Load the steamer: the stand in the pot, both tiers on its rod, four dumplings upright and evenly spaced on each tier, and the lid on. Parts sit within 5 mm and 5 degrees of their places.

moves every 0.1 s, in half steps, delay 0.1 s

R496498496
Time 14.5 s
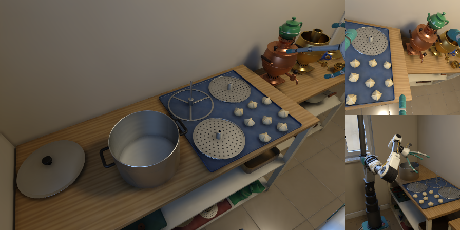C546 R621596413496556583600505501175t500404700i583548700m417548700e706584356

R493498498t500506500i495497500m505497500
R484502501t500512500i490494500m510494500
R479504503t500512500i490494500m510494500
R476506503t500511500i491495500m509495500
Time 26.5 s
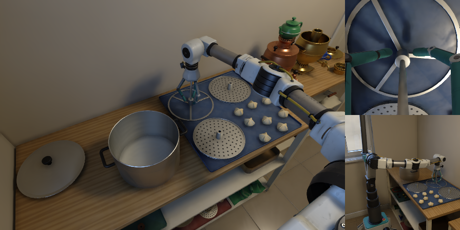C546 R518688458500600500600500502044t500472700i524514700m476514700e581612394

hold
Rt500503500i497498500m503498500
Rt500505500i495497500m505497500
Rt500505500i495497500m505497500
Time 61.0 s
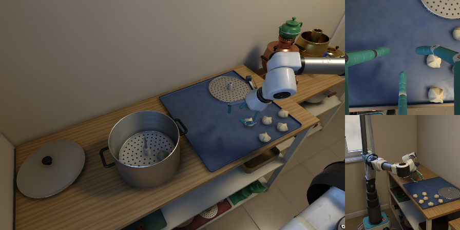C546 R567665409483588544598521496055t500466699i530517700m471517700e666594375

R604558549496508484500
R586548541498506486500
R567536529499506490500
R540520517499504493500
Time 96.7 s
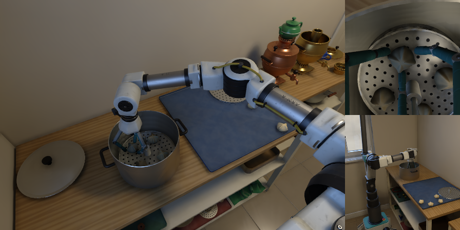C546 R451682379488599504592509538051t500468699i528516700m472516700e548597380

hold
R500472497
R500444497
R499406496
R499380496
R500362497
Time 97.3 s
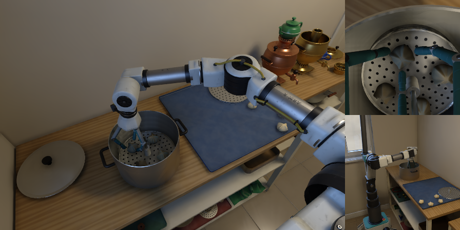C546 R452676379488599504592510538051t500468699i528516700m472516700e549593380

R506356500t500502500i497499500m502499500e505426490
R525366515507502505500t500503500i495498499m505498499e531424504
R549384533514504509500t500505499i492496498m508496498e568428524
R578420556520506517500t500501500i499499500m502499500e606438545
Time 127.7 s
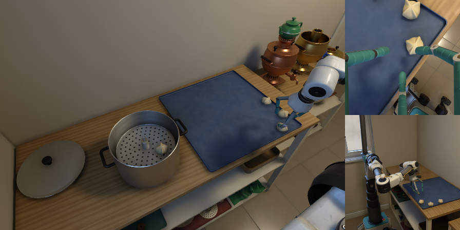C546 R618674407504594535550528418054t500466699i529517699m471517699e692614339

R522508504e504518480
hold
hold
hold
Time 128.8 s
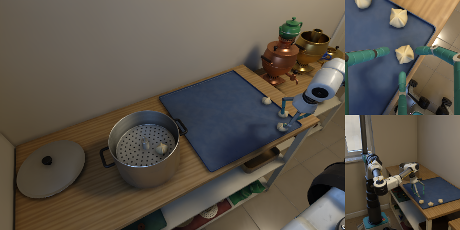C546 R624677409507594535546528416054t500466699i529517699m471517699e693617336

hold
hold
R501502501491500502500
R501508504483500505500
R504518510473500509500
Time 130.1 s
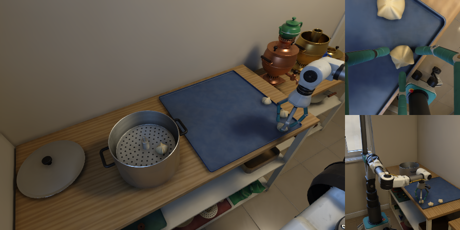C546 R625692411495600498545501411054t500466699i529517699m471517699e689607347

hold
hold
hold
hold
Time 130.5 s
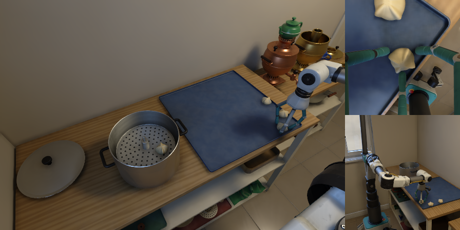C546 R625694411495600498545501411054t500466699i529517699m471517699e689607348

Rt500502500i498499500m502499500
Rt500504500i496497500m504498500
Rt500504500m504498500
Rt500504500i496498500m504498500
Rt500504500i496498500m504498500
Rt500504500i496498500m504498500
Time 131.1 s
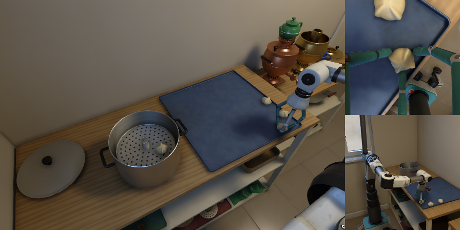C546 R625694411495600498545501411045t500471699i525514699m475514699e689607348

Rt500502499i497498499m503498499
Rt500505499i493496498m507495498
R500494497
R500472497t500505499m507496498
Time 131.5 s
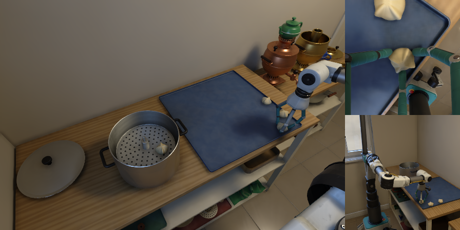C546 R625694411495600498545501411042t500472699i524513699m476514699e689607348

R497444497
R483412491501498501500
R464394484504494502500
R431398471510488505500
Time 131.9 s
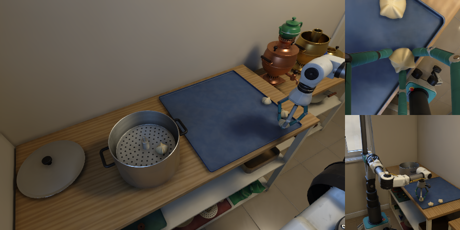C546 R624685411494600499545502411041t500473699i524513699m477513699e689607347

R401416463514484506500
R380436455515480508500
R371446450518478508500
R366452449518478508500
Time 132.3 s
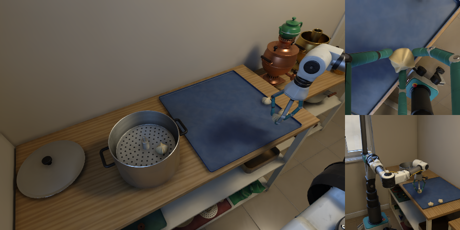C546 R608672406491599506553510415041t500473699i523513699m477513699e688605350

R365452447518478511500
R365454447518478511500
R365454447518476511500
R365454447518476511500
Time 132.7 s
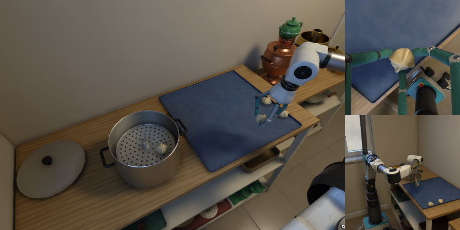C546 R587665399485598514562521424040t500473699i523513699m477513699e682599359

R366454449517476509500
R366454449517476509500e425426566
R366454449519478509500e415416564
R366454449519478509500i493496498m505498499e404414561
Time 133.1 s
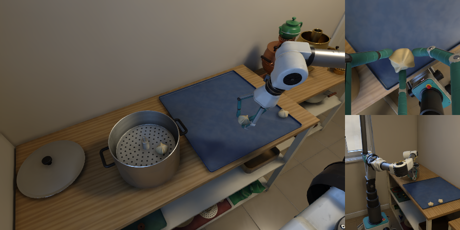C546 R565658392478595521570531435040t500473699i523513699m477513699e670591371

R368456447519478509500e395426557
R366456449517476509500e389434553
R365456450515476508500e380434547
R364460448511476506500e372438541
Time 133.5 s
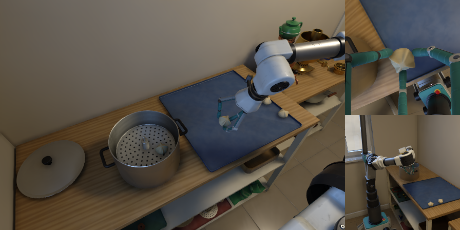C546 R543651385471591528575540448041t500473699i523513699m477514699e652577381

R362464450508476503500e364446535
R359472450501476499500e359454529
R358478451497474494500m505495498e353466523
R356484452491474487500e346478518
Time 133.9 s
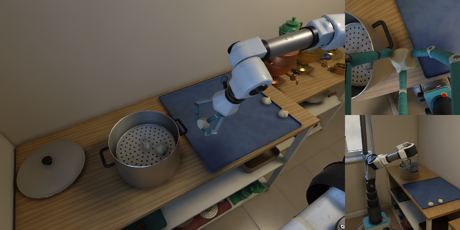C546 R521645378467590527581542460041t500473699i523513699m477514699e629566388

R355488454485474484500e344494513
R353494455481474479500e338508507
R353500455476474476500e336518498
R351502455474474475500
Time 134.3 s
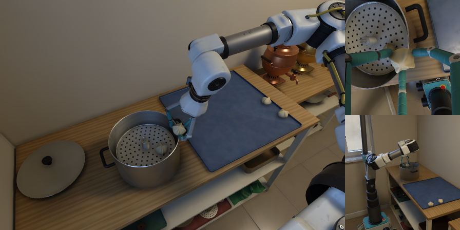C546 R498644370473595516590530469041t500473699i523513699m477513699e603563390

R351504455473474473500
R353504455474474475500
R360504457476476476500i494496498m506497499
R384502462480480481500
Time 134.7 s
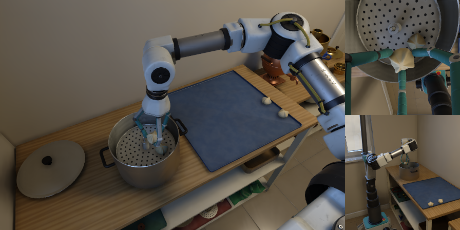C546 R476646363488599498597512479040t500473699i523513699m477513699e574568387

R412502472484486485500
R447500481490492492500
hold
R492498494
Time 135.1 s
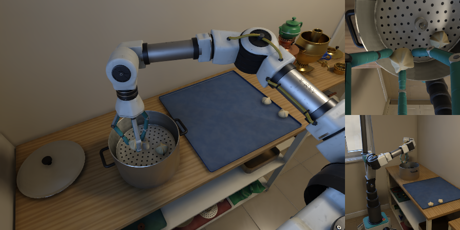C546 R463646358497599489599502486040t500473699i523512699m477513699e554574379

hold
hold
hold
Ri495498499
hold
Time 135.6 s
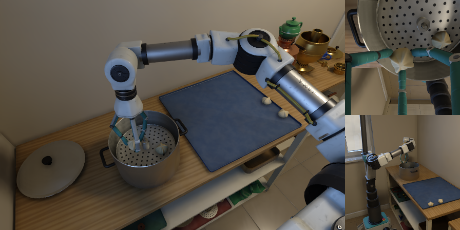C546 R462646358496599488599502486040t500473699i523512699m477513699e553575379

R499500499
hold
hold
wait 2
R500522497
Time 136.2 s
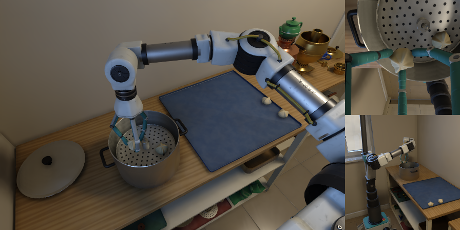C546 R462647358496599488599502486040t500473699i523513699m477513699e553575379

R502548496
R502582496
R502600496
R500596497
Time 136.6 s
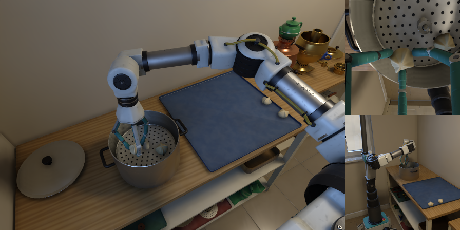C546 R462657358496599488599502486040t500473699i523513699m477513699e553580380

R500578497
R500560497
R502544496t500503499i495498499m504498499
R502528496t500501500i498499500m501499500
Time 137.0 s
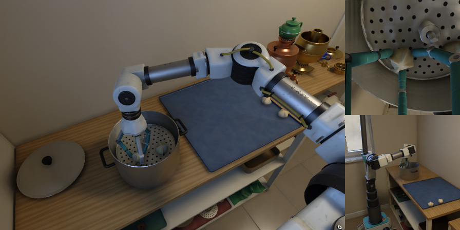C546 R462668358496599488599502486040t500474699i523513699m477513699e553585381

R500514497t500499500i501500500m499500500
Rt500498500i501500500m499501500
Rt500498500i502501500m498501500
Rt500498500i502501500m498501500
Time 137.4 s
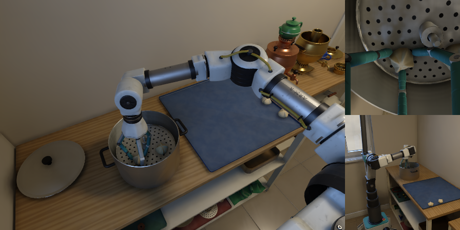C546 R462670358496599488599502486044t500471699i524513699m475514699e552587382

Rt500497500i503502500m498501500
Rm498502500
hold
Ri501501500m499501500
Rt500499500
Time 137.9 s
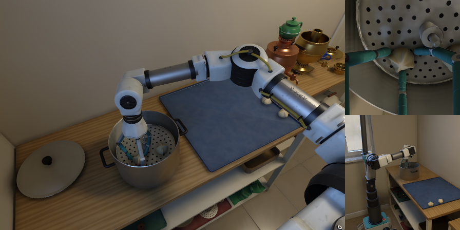C546 R462670358496599488599502486051t500468699i528516699m473516700e552587382

Rm499500500
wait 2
R500472497
R500444497e500466494
R500406497
R504382499503498500500t500498500i501501500m499501500
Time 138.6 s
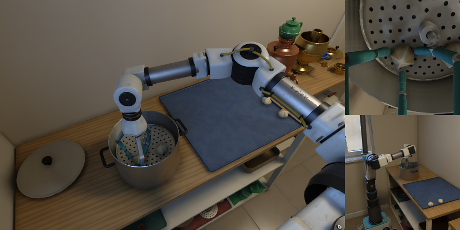C546 R463666358496599488599502486052t500468699i528516699m472516700e553585381

R526378511508496503500
R553388525517494506500i501501500m499501500
R586420544526492511500
R609454555533490513500
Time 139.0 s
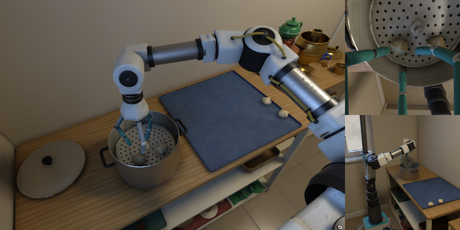C546 R467648361494600494599505489055t500466699i529517699m471517700e557574381

R623480564538490514500
R627492565539490516500
R629496567539490516500
R630500565540488515500e652470516
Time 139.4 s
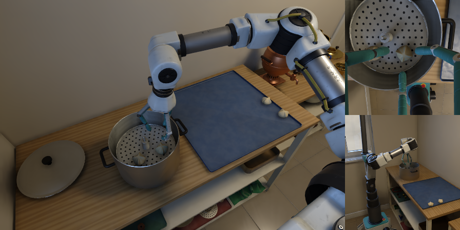C546 R486644372485598514599516496055t500466699i529517699m471517699e578565387

R630502565540488515500
R629502567540488515500
R629502567539488513500
R629504567538488512500e665516491
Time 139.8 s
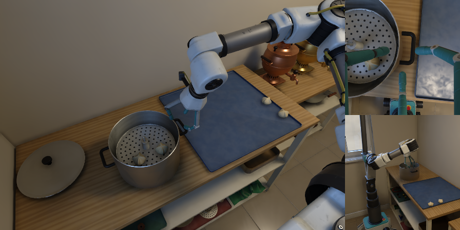C546 R506644385475591533597524507055t500466699i529517699m471517699e603561389

R629510567534490507500e665528485
R626512567529490506500e662544476
R626518570525490501500e662552466
R624522571521490497500
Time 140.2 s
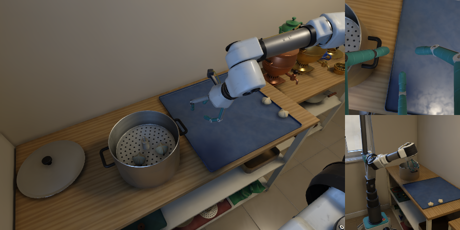C546 R526645398468582547595527518055t500466699i529517699m471517699e629565387

R621524571516490494500
R621528571512492489500
R620532569506492483500
R618536571504494480500
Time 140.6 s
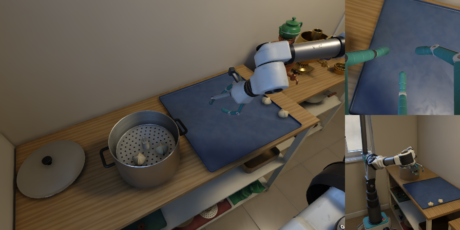C546 R548650411468579553594521526055t500466699i529517699m471517699e658578378

R617540572501494477500e589564443
R617542572498494474500
R617542572498494474500
R617542572497494473500
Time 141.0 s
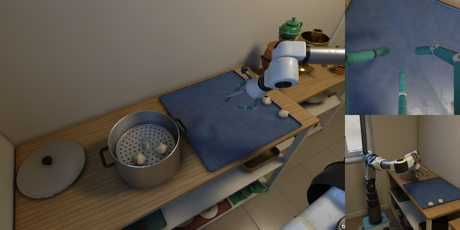C546 R565656422475582552595511529055t500466699i529517699m471517699e669586372

R617542572497494473500
R616542573497494473500
R616542573498494474500
R617542572498494474500
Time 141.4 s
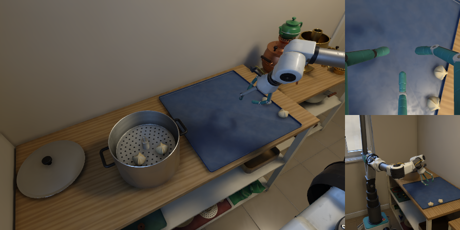C546 R584663434485586549595498532055t500466699i529517699m471517699e676593365

R617542572498494474500
R616542570497494473500
R613542570498494474500
R607538567497494476500
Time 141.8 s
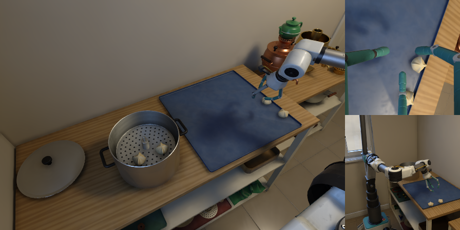C546 R604671445496588548592485536055t500466699i529517699m471517699e680597361

R591532555498496480500
R570522541499498484500
R541512525
R519504509
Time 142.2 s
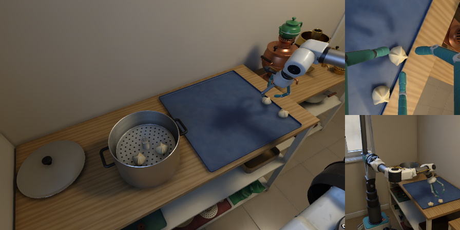C546 R618676454504589546589476538055t500466699i529517699m471517699e680599361

hold
hold
hold
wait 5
R500498500494498500500
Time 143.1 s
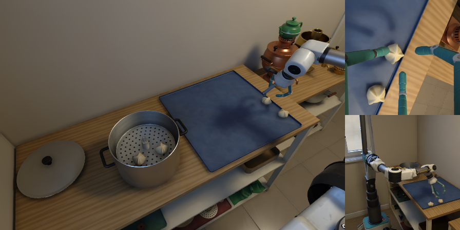C546 R620677455505588546589475538055t500466699i529517699m471517699e680599361

R500502503486498502500
R501508507476498503500
R501514510467500506500
R501518513461500508500
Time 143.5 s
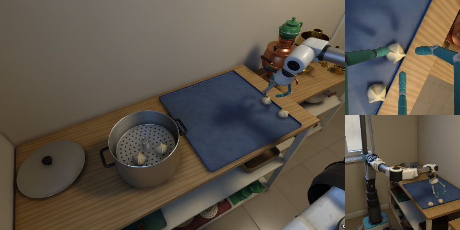C546 R620678456504592539589479541055t500466699i529517699m471517699e679598363

R501522513460500509500
R501530513460500509500
R501536513461498508500
R499542511469498507500
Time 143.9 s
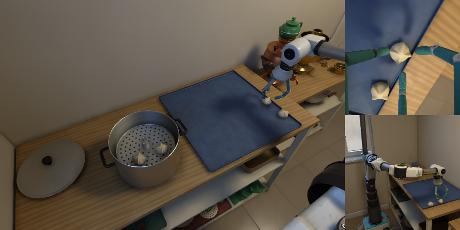C546 R620684457499599515590494544055t500466699i529517699m471517699e669595372

R498546507478500506500
R500544503489500502500
R501538499496500501500
R500524497
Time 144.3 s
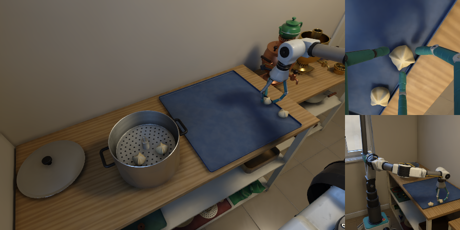C546 R620691458497600505589501545055t500466699i529517699m471517699e665596377

hold
hold
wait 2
Rt500504500i496498500m504497500
hold
